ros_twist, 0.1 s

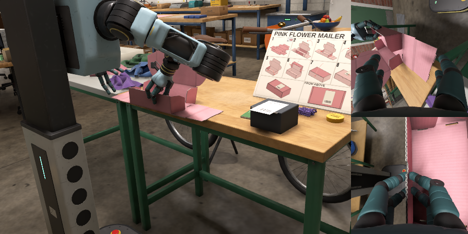R 336 -12 869, -16 50 -85, 98 -1 -20, 0, tips 19 -8 130, 19 5 130, -19 8 130, -19 -5 130. L 369 293 896, 14 -78 -61, -2 61 -79, 112, tips 19 66 131, 19 -66 131, -19 -66 131, -19 66 131. Base. Camera -555 -1031 1282, 66 67 -35, 69 -72 -7

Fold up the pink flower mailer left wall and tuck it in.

right_twist: {linear: {x: 0.005, y: -0.024, z: -0.009}, angular: {x: 0.00, y: 0.00, z: 0.00}}
right_gripper: {position: 0.000}
right_thumb: {thumb_x: 0.000, thumb_y: 0.000, thumb_z: 0.000}
right_index: {index_x: 0.000, index_y: 0.000, index_z: 0.000}
right_middle: {middle_x: 0.000, middle_y: 0.000, middle_z: 0.000}
right_ring: {ring_x: 0.000, ring_y: 0.000, ring_z: 0.000}
left_twist: {linear: {x: -0.042, y: 0.094, z: -0.162}, angular: {x: -0.05, y: 0.11, z: 0.11}}
left_gripper: {position: 0.112}
left_thumb: {thumb_x: 0.000, thumb_y: 0.000, thumb_z: 0.000}
left_index: {index_x: 0.000, index_y: 0.000, index_z: 0.000}
left_middle: {middle_x: 0.000, middle_y: 0.000, middle_z: 0.000}
left_ring: {ring_x: 0.000, ring_y: 0.000, ring_z: 0.000}
cmd_vel: {linear: {x: 0.000, y: 0.000}, angular: {z: 0.00}}
